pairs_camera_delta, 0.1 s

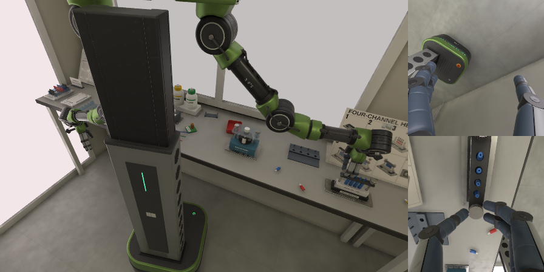R 625 155 950, -4 78 62, -28 59 -76, 24, tips 0 -21 145, 12 20 147, -12 19 146. L -715 37 1350, 19 81 55, -31 -48 82, 126, tips 0 75 145, 12 -74 147, -12 -74 147. Base. Camera 1663, 4 -78 -63

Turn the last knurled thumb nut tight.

R: position x=+1 y=-1 z=+0 rotation rx=+1.5 ry=-17.9 rz=-14.4 grip=+2 thumb thumb_x=+0 thumb_y=-1 thumb_z=+0 index index_x=+0 index_y=+2 index_z=+0 middle middle_x=+0 middle_y=+1 middle_z=+0 | L: position x=+0 y=+0 z=+0
